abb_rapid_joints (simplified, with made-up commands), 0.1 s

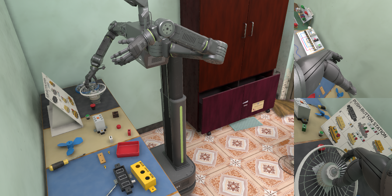R joints -15 87 -26 118 40 -23 37, 382 -354 134, 0 0 -100, 94 34 0, 61, tips 13 3 104, 20 76 105, 5 77 105, -8 34 56, -18 33 50. L joints 93 124 -57 126 -72 52 -78, 355 436 615, 73 -65 -22, -57 -75 34, 81, tips 13 10 103, 18 -89 104, 3 -89 105, -11 -90 102, -24 -88 86. Torso joints 854. Base. Camera 582 1300 891, -31 -81 -49, -91 40 -9
T_ROB_R: MoveAbsJ [-14.9,87.3,-25.6,118.2,40.2,-22.7,36.7], v10, fine, tool0;
T_ROB_R: g_MoveTo 60.9;
T_ROB_R: Set_thumb [12.9,2.8,104.2];
T_ROB_R: Set_index [19.7,75.8,105.4];
T_ROB_R: Set_middle [5.3,76.7,104.8];
T_ROB_R: Set_ring [-8.1,33.5,55.8];
T_ROB_R: Set_little [-17.8,32.6,49.5];
T_ROB_L: MoveAbsJ [93.5,124.0,-56.7,125.6,-71.5,52.2,-78.4], v10, fine, tool0;
T_ROB_L: g_MoveTo 80.6;
T_ROB_L: Set_thumb [12.6,10.3,103.3];
T_ROB_L: Set_index [17.8,-89.0,104.3];
T_ROB_L: Set_middle [3.3,-89.5,105.3];
T_ROB_L: Set_ring [-10.6,-90.1,102.1];
T_ROB_L: Set_little [-23.6,-87.9,85.7];
Set_torso [854.3];
Set_base [0.0,0.0,0.0];

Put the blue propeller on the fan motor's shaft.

T_ROB_R: MoveAbsJ [-14.8,94.9,-26.0,121.9,39.0,-20.6,44.3], v400, fine, tool0;
T_ROB_R: g_MoveTo 59.8;
T_ROB_R: Set_thumb [12.9,3.7,104.2];
T_ROB_R: Set_index [19.7,75.6,105.4];
T_ROB_R: Set_middle [5.3,75.9,104.8];
T_ROB_R: Set_ring [-8.2,33.4,55.7];
T_ROB_R: Set_little [-17.5,32.6,49.7];
T_ROB_L: MoveAbsJ [93.5,124.0,-56.7,125.6,-71.5,52.3,-78.4], v10, fine, tool0;
Set_base [0.0,-0.1,0.0];
